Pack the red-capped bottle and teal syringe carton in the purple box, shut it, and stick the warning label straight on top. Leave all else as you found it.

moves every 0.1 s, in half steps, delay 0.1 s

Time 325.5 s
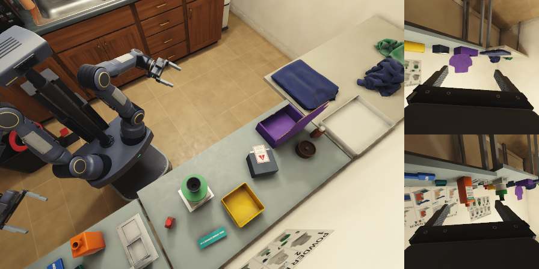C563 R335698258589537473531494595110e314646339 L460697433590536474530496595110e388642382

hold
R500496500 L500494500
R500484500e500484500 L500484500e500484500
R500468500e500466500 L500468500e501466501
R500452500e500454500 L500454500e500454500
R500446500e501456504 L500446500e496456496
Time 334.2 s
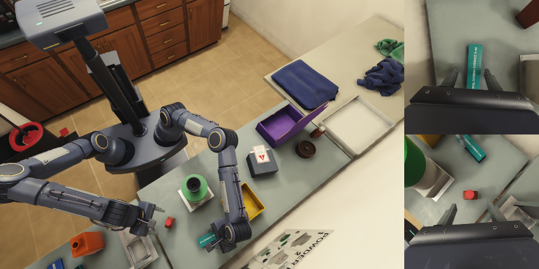C563 R452714253541591492480501402072e355636277 L506733237469594486459499591061e514662322

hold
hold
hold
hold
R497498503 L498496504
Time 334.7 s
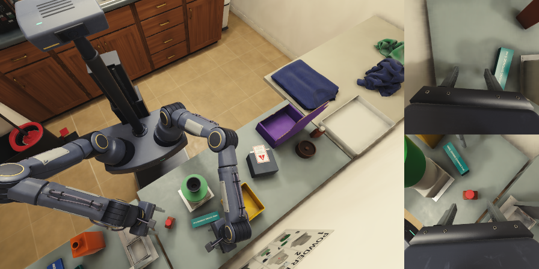C563 R452714253541591492480501402072e355637277 L507733238469594486458500591061e514662322

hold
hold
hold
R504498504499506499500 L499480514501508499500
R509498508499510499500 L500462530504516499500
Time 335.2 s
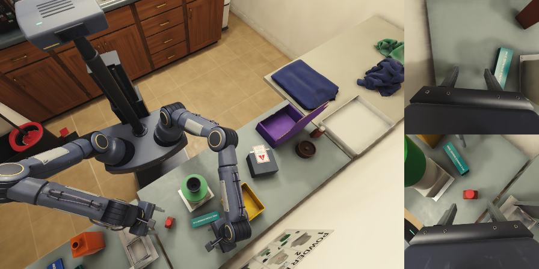C563 R452714253541591491478500402072e355636278 L507732239469594487460499592061e514661323

L501450558506520500500
R503498503 L502454581506520500500
L499490586503514500500
L494526578499506501500
L491544550494498502500e524492545
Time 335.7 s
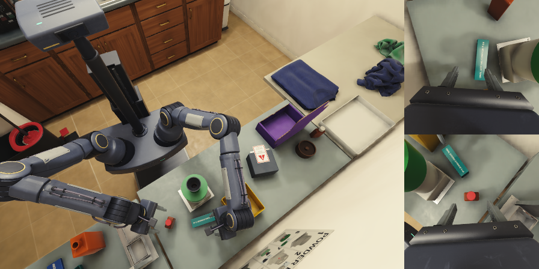C563 R453714254541590490475500403072e356635279 L507727256467594494472497596061e517651336

L491540526493494501500
L494524511
hold
hold
R507520499500502500500 L501516501
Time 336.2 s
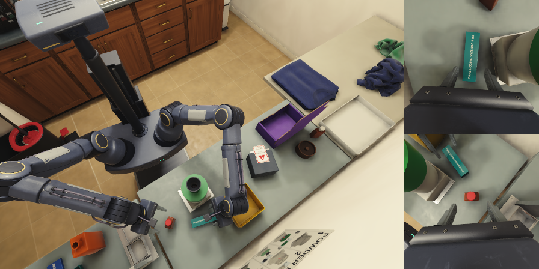C563 R453714254541590490475500403072e356635278 L506732260467594490470500595061e520651340

R519540497500504500497 L500532503500498500497
R527556495 L497540503
R529558493500502500500 L492530499
R523554493500500500497 L492518499
R517542495
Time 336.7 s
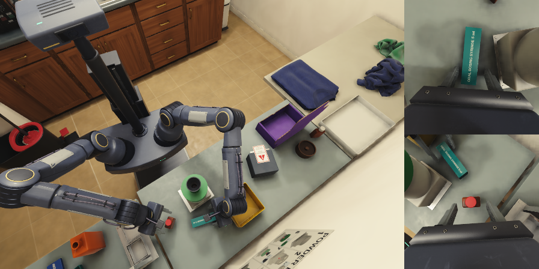C563 R458726253541591489473501404067e365640272 L505740260467594490469500595059e521654338

R507520499500500500497 L499498501500500500497
R501506501
R499498501499500499497 L499498501500500500497
hold
R499498501499500501497 L499498501500500500497
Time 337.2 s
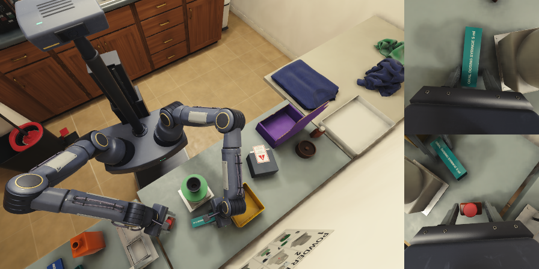C563 R460730252541590489474500404061e367641271 L505740260467594490469500595052e521654338

hold
R499500501500500500497 L499498501500500500497
hold
R499498501500500500497 L499500501500500500497
hold
